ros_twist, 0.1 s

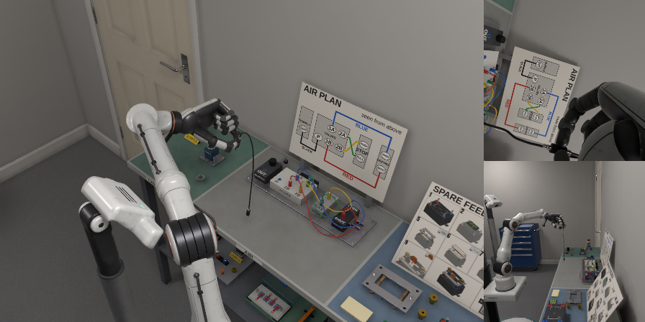R 514 340 401, 37 -85 -37, 92 40 -1, 0, tips 26 51 155, 33 77 157, 9 65 89, -14 61 79, -31 59 72. Base. Camera -298 -419 1307, 55 51 -66, 67 -74 -1

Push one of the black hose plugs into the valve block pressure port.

twist: {linear: {x: -0.010, y: 0.107, z: -0.110}, angular: {x: 0.00, y: 0.00, z: 0.00}}
gripper: {position: 0.000}
thumb: {thumb_x: 0.000, thumb_y: -0.043, thumb_z: 0.023}
index: {index_x: -0.008, index_y: 0.038, index_z: 0.021}
middle: {middle_x: 0.000, middle_y: -0.001, middle_z: -0.010}
ring: {ring_x: 0.000, ring_y: 0.000, ring_z: 0.000}
little: {little_x: -0.006, little_y: 0.010, little_z: -0.010}
cmd_vel: {linear: {x: 0.000, y: 0.000}, angular: {z: 0.00}}
